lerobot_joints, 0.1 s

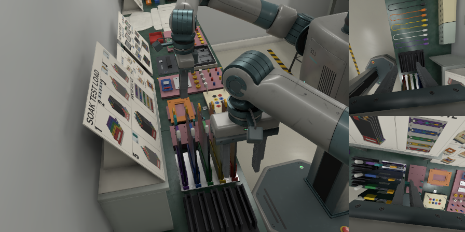R joints 116 25 -97 98 109 -90 75, 594 -79 303, 8 -1 -100, -6 -100 0, 15. L joints 120 53 -94 103 -67 106 -41, 542 325 355, 0 0 -100, 100 -6 0, 60. Torso joints 624. Camera 720 712 893, -8 -75 -65, -97 20 -11
{"right_j1.pos": 116.2, "right_j2.pos": 24.6, "right_j3.pos": -97.4, "right_j4.pos": 97.8, "right_j5.pos": 109.1, "right_j6.pos": -89.5, "right_j7.pos": 75.2, "right_grip.pos": 12, "left_j1.pos": 120.1, "left_j2.pos": 52.7, "left_j3.pos": -93.6, "left_j4.pos": 102.7, "left_j5.pos": -67.4, "left_j6.pos": 105.5, "left_j7.pos": -40.7, "left_grip.pos": 47, "t1.pos": 624.2}

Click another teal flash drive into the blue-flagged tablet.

{"right_j1.pos": 117.4, "right_j2.pos": 15.8, "right_j3.pos": -95.9, "right_j4.pos": 90.1, "right_j5.pos": 111.2, "right_j6.pos": -90.7, "right_j7.pos": 76.7, "right_grip.pos": 0, "left_j1.pos": 120.1, "left_j2.pos": 52.7, "left_j3.pos": -93.6, "left_j4.pos": 102.6, "left_j5.pos": -67.4, "left_j6.pos": 105.5, "left_j7.pos": -40.8, "left_grip.pos": 47, "t1.pos": 624.0}
